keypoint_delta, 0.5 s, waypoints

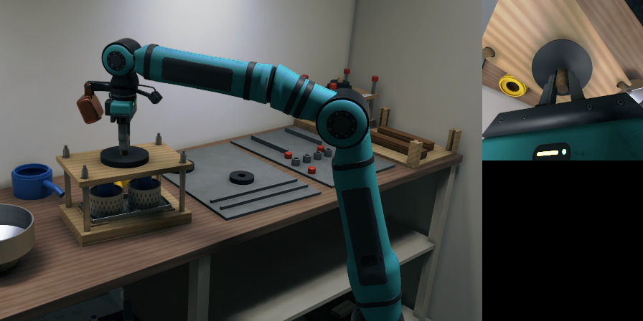R -269 532 1450, 0 100 0, 0 0 -100, 22. Base. Camera 749, 2 36 93, 100 -6 0

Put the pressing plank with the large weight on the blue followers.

R500526500502500477502500521 B500500500
